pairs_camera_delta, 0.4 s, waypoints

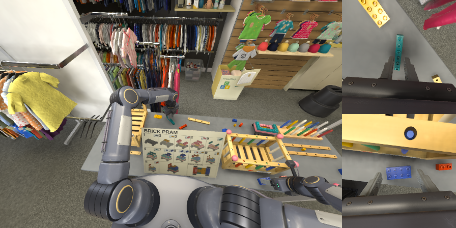R 532 354 631, -3 37 93, 100 -8 6, 76. L -1 20 899, 0 63 78, 80 -47 38, 22. Base. Camera 769, 0 -63 -78

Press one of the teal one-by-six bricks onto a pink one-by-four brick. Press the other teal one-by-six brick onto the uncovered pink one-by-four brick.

R: position x=-1 y=+18 z=+19 rotation rx=+0.0 ry=-0.2 rz=-0.2 | L: position x=-3 y=+13 z=+17 | base forward=+0 left=+0 turn_left=+0.0
